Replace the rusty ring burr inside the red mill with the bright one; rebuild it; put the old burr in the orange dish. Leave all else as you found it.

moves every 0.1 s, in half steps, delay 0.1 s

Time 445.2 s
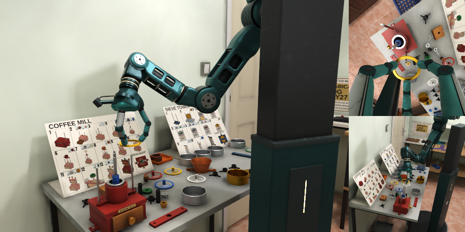C510 R460553460501600500531500595052t500468652i530518652m469518652e524525487

R463498464
R484500483
hold
hold
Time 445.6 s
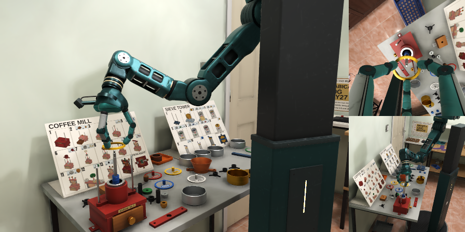C510 R452553452501600500532500595052t500468652i530518652m469518652e517519483

hold
hold
hold
hold
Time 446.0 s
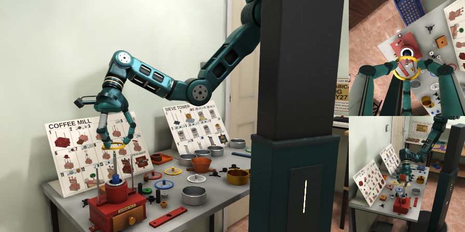C510 R452553452500600500532500595052t500468652i530518652m469518652e517519483

R500516500
R499536501
R501560501
R501574501
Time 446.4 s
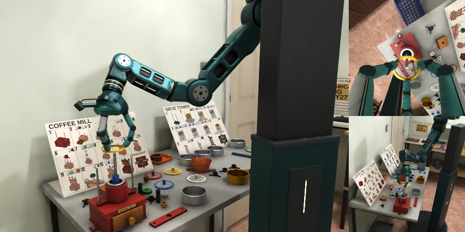C510 R452556451500600500531500595052t500468652i530518652m469518652e518520483

R500582500
R500580500
R500564500
R500546500
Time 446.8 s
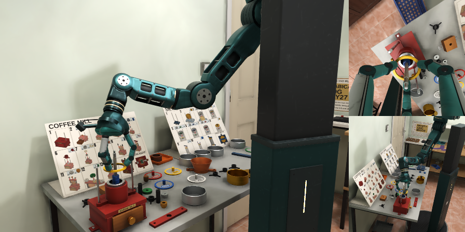C510 R452570452501600500532500595052t500468652i530518652m469518652e521523484

R500532500
R501526501
R500520500
R500518500
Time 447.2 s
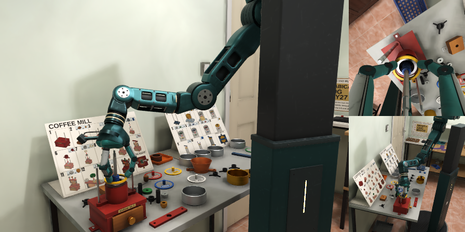C510 R452579452500600500532500595052t500468652i530518652m469518652e521523484

R500510500
hold
hold
hold
hold
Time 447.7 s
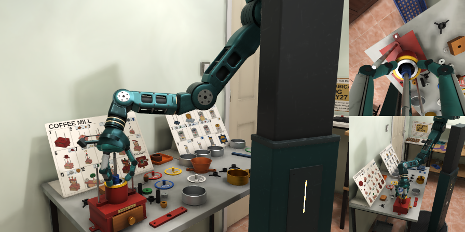C510 R452583452500600500532500595052t500468652i530518652m469518652e522523484

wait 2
Rt500501500i495497499m505497499
Rt500488501i507504500m493504500
Rt500474501i520511501m481511501
R500498500t500471500i525514500m476514500
R500482500
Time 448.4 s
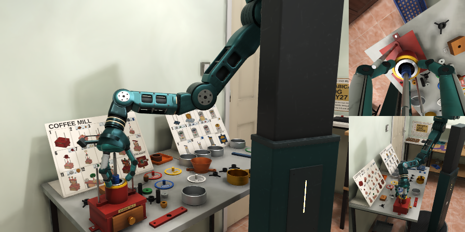C510 R452583452500600500532500595067t500457653i536521653m464521653e522523484

R500460500
R500436500
R501418499
R500408500
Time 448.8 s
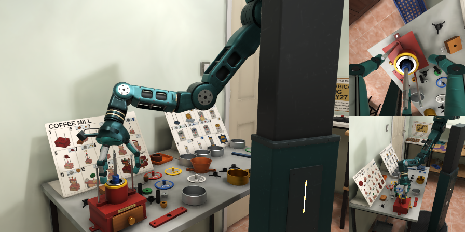C510 R452575452500600500532500595109t500437652i554531652m446531652e521523484

R501412501
R507428510
R516448523501502499500
R534470545
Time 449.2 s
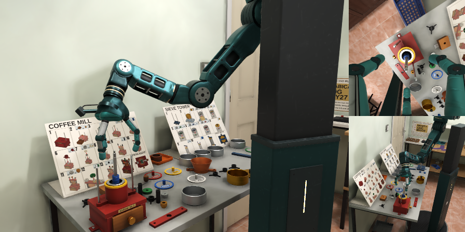C510 R452558452500600500532501595109t500437652i554531652m445532652e519521483

R549488564500504500500
R561502580500506500500
R567510588501506499500
R567522591501508499500
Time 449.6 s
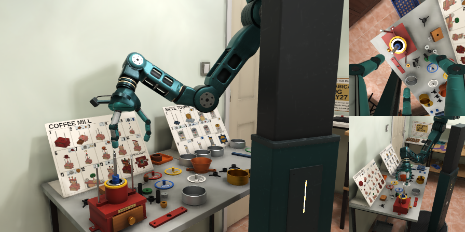C510 R460554462499600500534501594109t500437652i554531652m445532652e526527489

R564532588500510497500
R564540585500510497500
R564544585500512500500
R565546587500514500500
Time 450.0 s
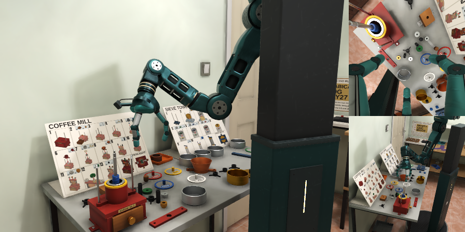C510 R475560483500600500540500592109t500437652i554531652m445532652e540535497

R565544587501516499500
R564544585501518499500
R564544585501520499500
R563546584501524499500
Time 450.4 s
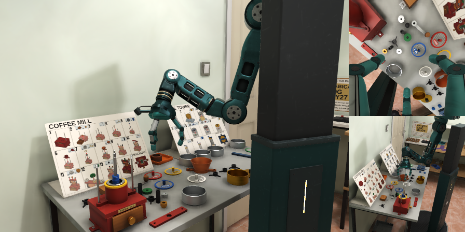C510 R489569500500600499550501586109t500437652i554531652m445532652e556540501

R563544584501526499500
R564544585503526500500
R564544585503528500500
R564546585501530499500
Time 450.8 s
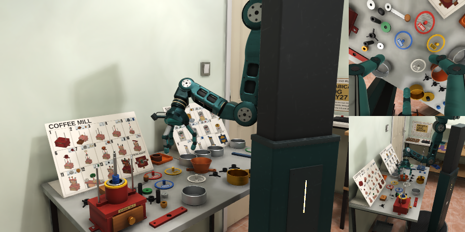C510 R502578518500600499565501576109t500437652i554531652m445532652e568541499

R564546585501532499500
R564546585501534499500
R561544585501534499500
R557540581501530499500
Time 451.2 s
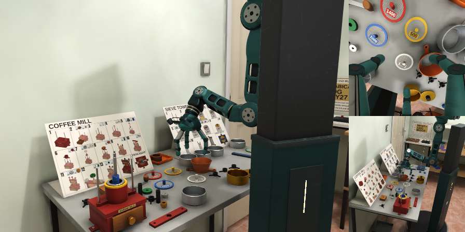C510 R516588535500600499580501559109t500437652i554531652m445532652e573542497

R552536572501526499500
R538528555503520500500
R524518535503514500500
R512508516
